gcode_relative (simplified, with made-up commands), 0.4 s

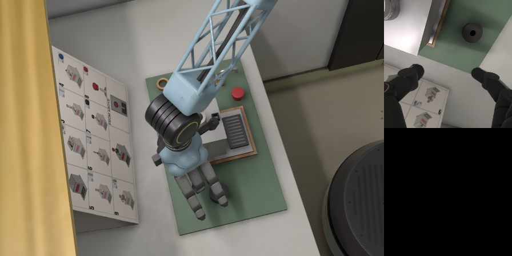R 794 142 157, 0 0 -100, -58 81 0, 82, tips 0 -54 176, 30 125 157, 0 52 178, -30 122 159. Camera 670 555 1307, 9 -41 -91, -100 -6 -7

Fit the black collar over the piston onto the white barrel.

G91 G1 X-18.6 Y4.7 Z16.0 A0.1 B-0.1 C-25.2 S83.5
